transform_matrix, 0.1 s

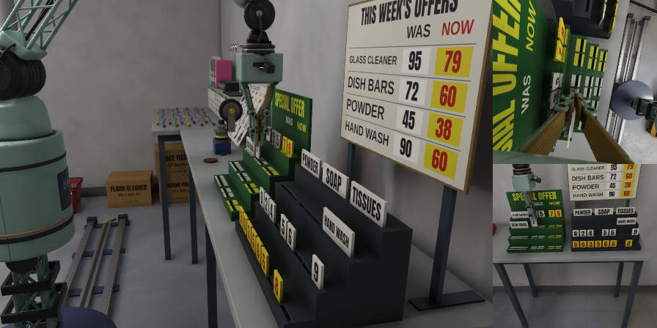R 716 -176 1010, 0 0 -100, -100 1 0, 4. Camera 430 -1290 1245, 21 94 -26, 98 -22 0
matrix: -0.009 -1.000 -0.004 0.716 -1.000 0.009 -0.001 -0.176 0.002 0.004 -1.000 1.010; gripper: 0.004

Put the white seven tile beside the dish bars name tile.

matrix: -0.009 -1.000 -0.002 0.716 -1.000 0.009 -0.002 -0.176 0.002 0.002 -1.000 1.007; gripper: 0.000
